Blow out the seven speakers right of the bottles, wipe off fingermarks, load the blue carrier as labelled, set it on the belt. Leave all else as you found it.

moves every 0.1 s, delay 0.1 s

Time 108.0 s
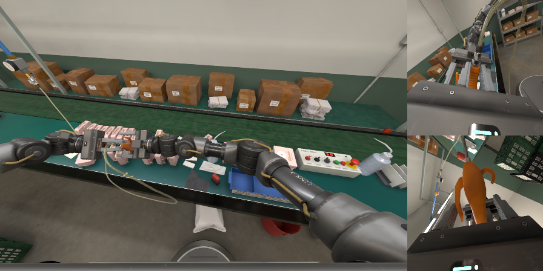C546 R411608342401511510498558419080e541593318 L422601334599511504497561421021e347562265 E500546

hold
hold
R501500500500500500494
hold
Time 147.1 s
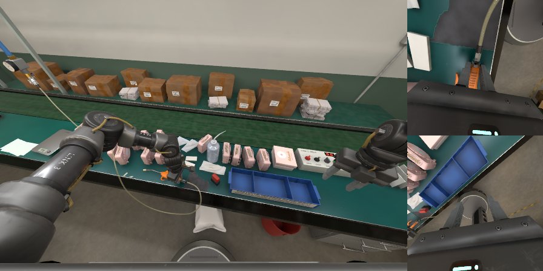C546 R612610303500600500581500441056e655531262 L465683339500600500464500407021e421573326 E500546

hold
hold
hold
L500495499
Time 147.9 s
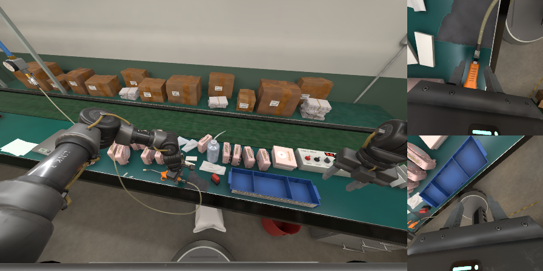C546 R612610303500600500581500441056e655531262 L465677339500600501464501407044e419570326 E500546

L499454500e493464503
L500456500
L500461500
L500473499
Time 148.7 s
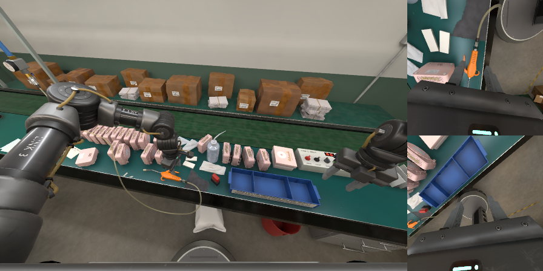C546 R612610303500600500581500441056e655531262 L465653339500600500464500407044e415551327 E500546

hold
hold
B500500497
B500500488
B500500475
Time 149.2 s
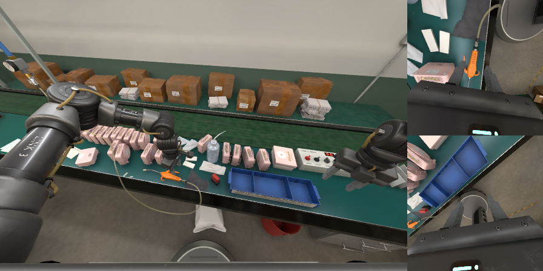C546 R612610303500600500581500441056e655531262 L465653339500600500464500407044e415551327 E500546

B500500462
R502501498 L502499499 B500500451
B500500441
L502500500 B500500433
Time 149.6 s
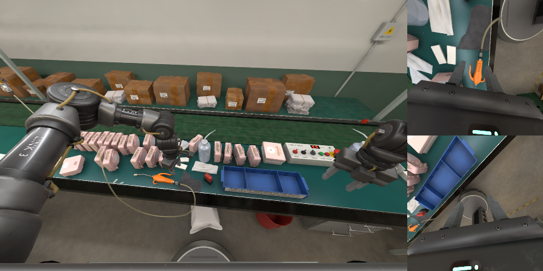C546 R612610302500600500581500441056e655531261 L465653339500600500464500407044e415551327 E500546

L501500500 B500500428
R500499499 B500500425
B500500423
B500500424
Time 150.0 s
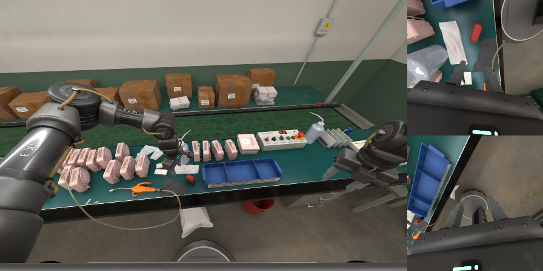C546 R612610302500600500581500441056e655532261 L466653339500600500464500407044e415551327 E500546

B500500427
B500500432
B500500439
B500500450
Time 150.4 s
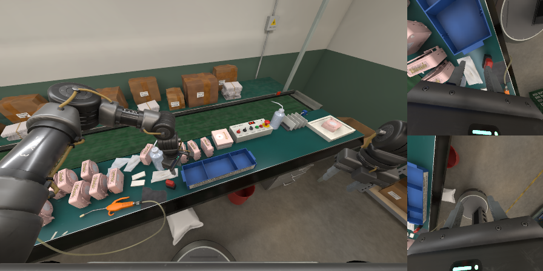C546 R612610302499600500581500441056e655532261 L465653339500600500464500407044e415551327 E500546

R499500501 B500500461
L498500500 B500500473
B500500486
R498499501 L498500500
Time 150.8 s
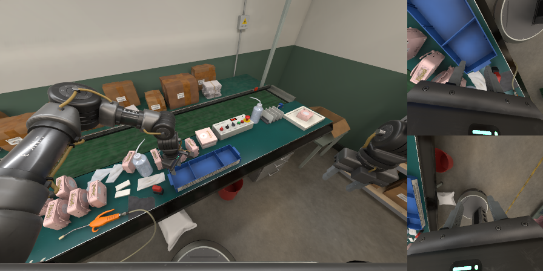C546 R612610303499600500581501441056e655532261 L465653339500600500464500407044e415551327 E500546

hold
hold
hold
hold
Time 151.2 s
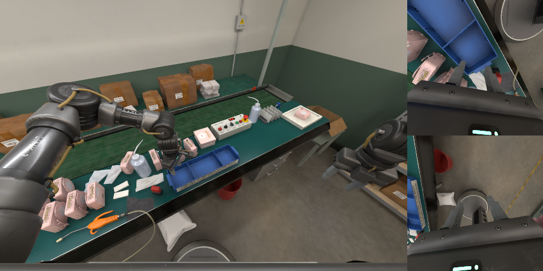C546 R612610303500600500581500441056e655531262 L465653339500600500464500407044e415551327 E500546

L494500497
L486500493500499500500
L471501487500497500500
L459501483500496500500
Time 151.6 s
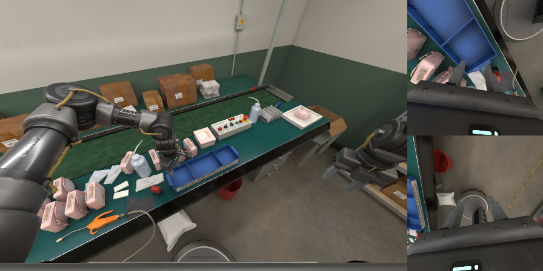C546 R612610303499600500581500441056e654531262 L463653338500600500465500406044e412551326 E500546

L450501481500496500500
L445501482500496500500e451496479
L443502485500495500500
L442502489500495500500
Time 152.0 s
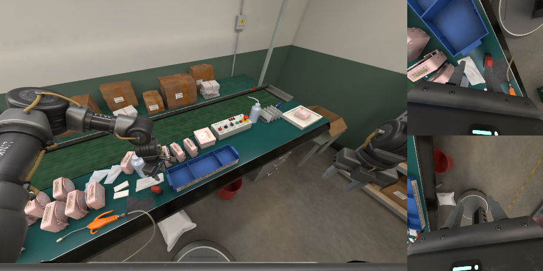C546 R612610303500600500581500441056e655532262 L444654330500600501470501405044e394551320 E500546

L441502494499496500500
L439501499499497500500
L440501505500497500500e458506464
L441501510500497500500e465504467
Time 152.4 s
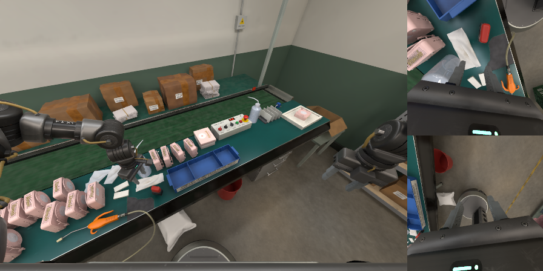C546 R612610303499600500581500441056e655532262 L420655328500600500476500403044e374551306 E500546

L441501515500496501500
L443501519500497501500
L444501521500497501500
L446502522500497500500
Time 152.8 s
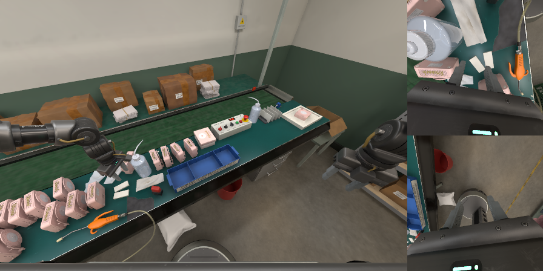C546 R612610303500600500581500441056e655531262 L396655333500600500480500402044e363552295 E500546

L447507524500497500500
L451516525500497500500
L462526526
L475533525
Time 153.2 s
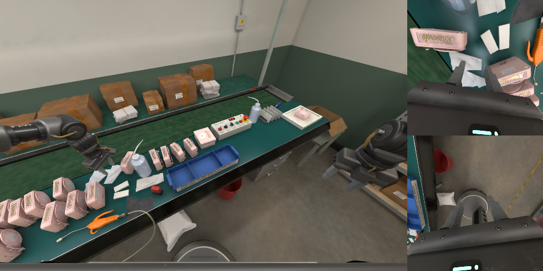C546 R612610303500600500581500441056e655531262 L375658342501600499484499401044e361554293 E500546

L487529519
L495520511501500501500
L499510505
hold
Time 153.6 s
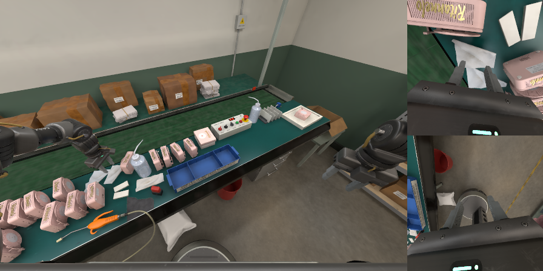C546 R612610303500600500581500441056e655531261 L367669349500600499484499401044e368562299 E500546

hold
hold
hold
hold
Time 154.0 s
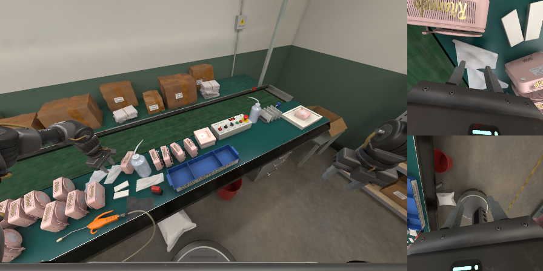C546 R612610303500600500581500441056e655531262 L367670350500600500485500401044e368563300 E500546

L500506500
L500513500
L500520500
L500522500
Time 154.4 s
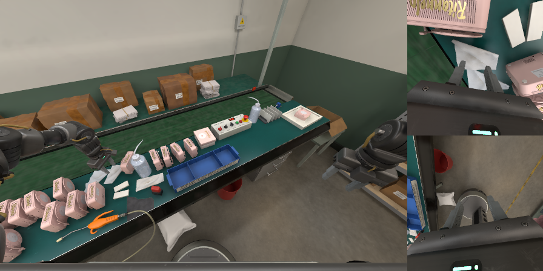C546 R612610303500600500581500441056e655531262 L367672350500600500485500401044e369565301 E500546

L500521500
L500519500
L500516499
L500512499
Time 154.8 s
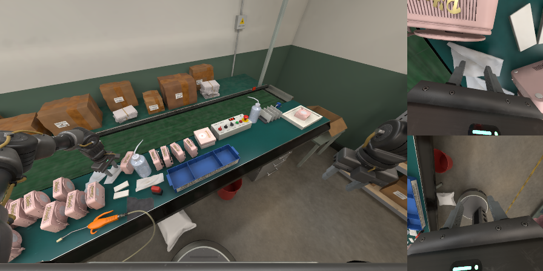C546 R612610303500600500581500441056e655531262 L367681350500600500484500401044e372571302 E500546

L500507500
hold
L500502500500500500490
L500502500500500500490
